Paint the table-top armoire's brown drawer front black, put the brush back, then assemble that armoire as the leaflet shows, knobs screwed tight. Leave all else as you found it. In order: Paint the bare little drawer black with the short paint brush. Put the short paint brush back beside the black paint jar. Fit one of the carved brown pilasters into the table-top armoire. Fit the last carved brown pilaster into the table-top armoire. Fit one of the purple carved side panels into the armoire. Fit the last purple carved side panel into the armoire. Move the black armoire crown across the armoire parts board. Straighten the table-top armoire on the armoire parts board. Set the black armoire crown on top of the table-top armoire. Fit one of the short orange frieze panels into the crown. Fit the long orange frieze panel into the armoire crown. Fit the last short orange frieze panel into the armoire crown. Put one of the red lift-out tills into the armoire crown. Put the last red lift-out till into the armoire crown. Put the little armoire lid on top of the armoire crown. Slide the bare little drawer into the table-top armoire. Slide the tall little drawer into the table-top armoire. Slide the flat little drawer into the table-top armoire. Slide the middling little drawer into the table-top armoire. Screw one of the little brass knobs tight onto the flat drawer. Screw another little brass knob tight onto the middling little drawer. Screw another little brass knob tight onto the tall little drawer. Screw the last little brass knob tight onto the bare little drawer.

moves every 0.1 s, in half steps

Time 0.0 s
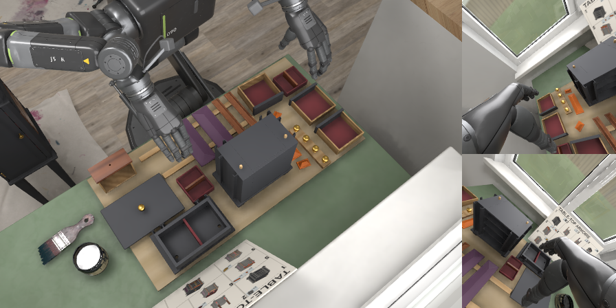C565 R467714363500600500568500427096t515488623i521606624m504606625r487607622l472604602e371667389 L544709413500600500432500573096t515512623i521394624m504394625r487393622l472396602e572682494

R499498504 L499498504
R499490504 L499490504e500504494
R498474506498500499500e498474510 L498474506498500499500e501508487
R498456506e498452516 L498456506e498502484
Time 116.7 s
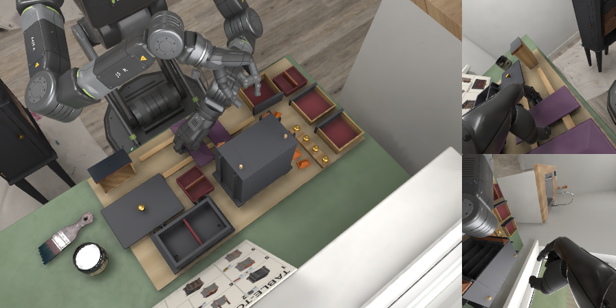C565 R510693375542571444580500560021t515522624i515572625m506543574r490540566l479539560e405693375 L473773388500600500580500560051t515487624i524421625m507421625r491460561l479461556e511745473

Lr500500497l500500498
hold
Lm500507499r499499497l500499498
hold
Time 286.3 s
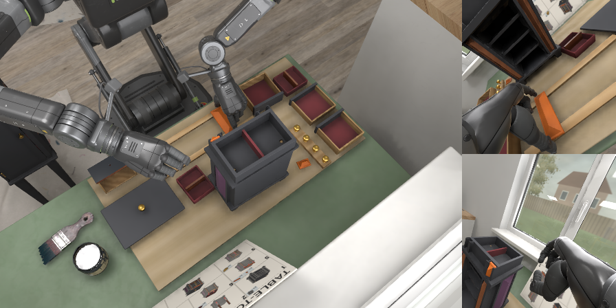C565 R475703340561579501570447453008t517529606i519560607m506544568r490541560l480538555e355680376 L499773408501600499448501586072t515512623i515395623m506457574r490460566l479461560e539685474

L500502503
hold
hold
hold
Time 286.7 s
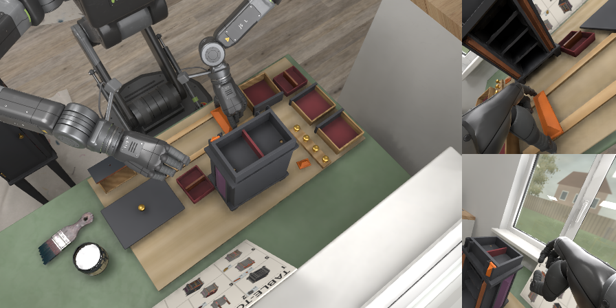C565 R475703340561579501570447453008t517529606i519560607m506544568r490541560l480538555e355680376 L499773408501600499448501586072t515513623i515395623m506457574r490460566l479461560e539686474

hold
hold
hold
hold
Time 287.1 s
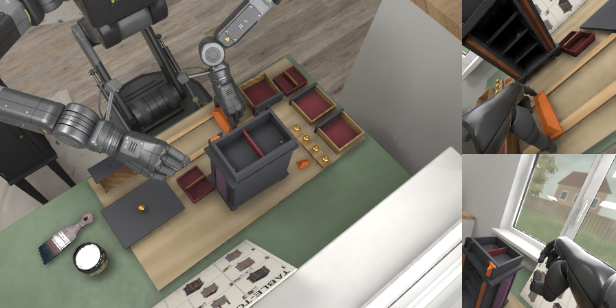C565 R475703340561579501570447453008t517529606i519560607m506544568r490541560l480538555e355680376 L499773408501600499448501585072t515513623i515395623m506457574r490460566l479461560e539686474

hold
hold
hold
hold
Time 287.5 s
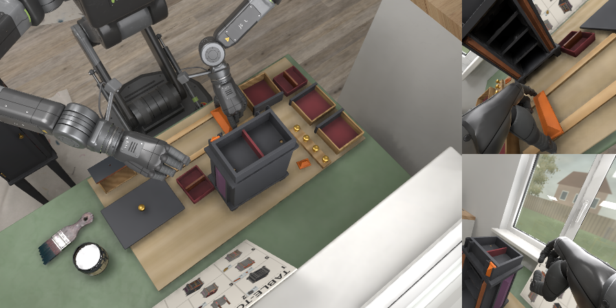C565 R475703340561579501570447453008t517529606i519560607m506544568r490541560l480538555e355680376 L499773408501600499448501585072t515513623i515395623m506457574r490460566l479461560e539686474

hold
hold
hold
hold
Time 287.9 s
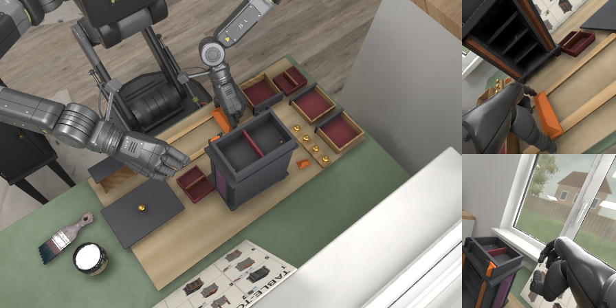C565 R475703340561579501570447453008t517529606i519560607m506544568r490541560l480538555e355680376 L499773408501600499448501585072t515513623i515395623m506457574r490460566l479461560e539686474

hold
hold
hold
hold
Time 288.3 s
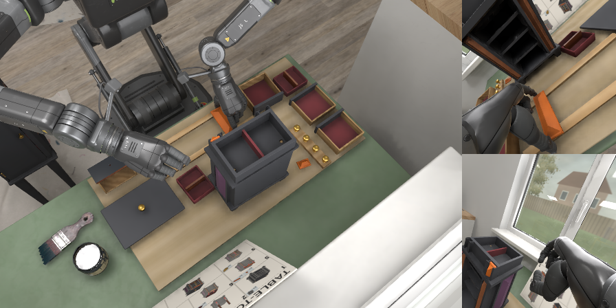C565 R475703340561579501570447453008t517529606i519560607m506544568r490541560l480538555e355680376 L499773408501600499448501585072t515513623i515395623m506457574r490460566l479461560e539686474

hold
hold
hold
hold
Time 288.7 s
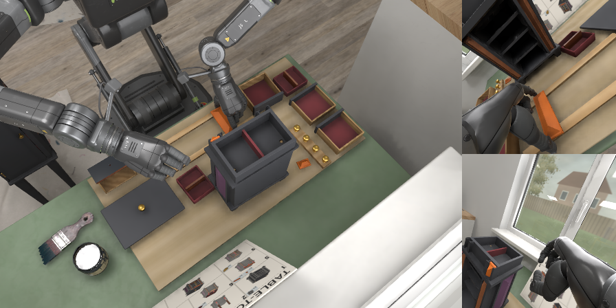C565 R475703340561579501570447453008t517529606i519560607m506544568r490541560l480538555e355680376 L499773408501600499448501585072t515513623i515395623m506457574r490460566l479461560e539686474

hold
hold
hold
hold
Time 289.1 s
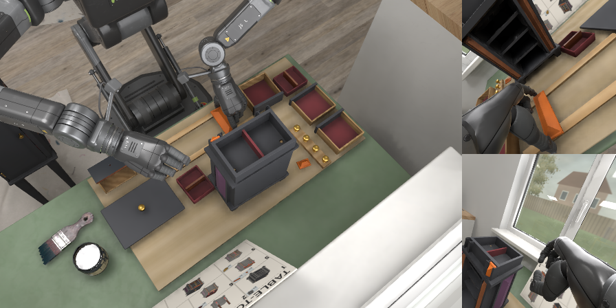C565 R475703340561579501570447453008t517529606i519560607m506544568r490541560l480538555e355680376 L499773408501600499448501585072t515513623i515395623m506457574r490460566l479461560e539686474

hold
hold
hold
L500500503
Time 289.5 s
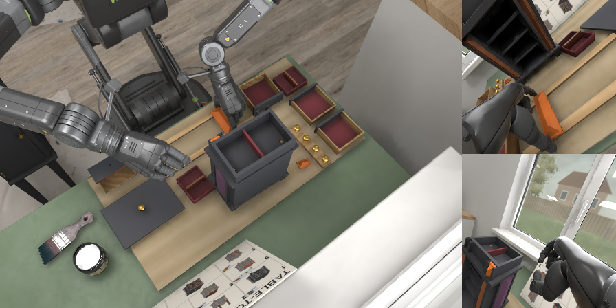C565 R475703340561579501570447453008t517529606i519560607m506544568r490541560l480538555e355680376 L499773408501600499448501585072t515513623i515395623m506457574r490460566l479461560e539686474

L500502503
L500502503e500498497
Le498494496
hold
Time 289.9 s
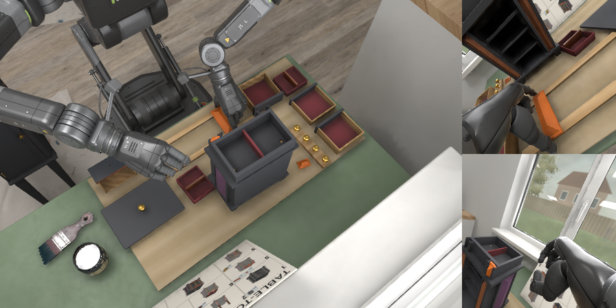C565 R475703340561579502571447453008t517529606i519560607m506544568r490541560l480538555e355680376 L499774408500600499448501585072t515513623i515394623m506457574r490460566l479461560e539685473

hold
Lt500499500
hold
Lt500491502i500510502
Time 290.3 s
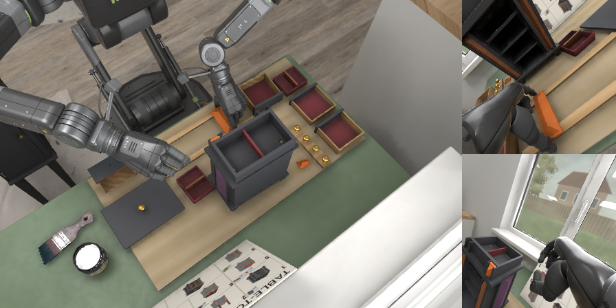C565 R475703340561579501570447453008t517529606i519560607m506544568r490541560l480538555e355680376 L499774408500600499448501585072t515513623i515394623m506457574r490460566l479461560e539685473

Lt500494502i500512502
Lt500493502i500507502
Lt500488503i500508502m500500499r500500499l500500499
Lt500484503i500510502m500500497r500500497l500500497
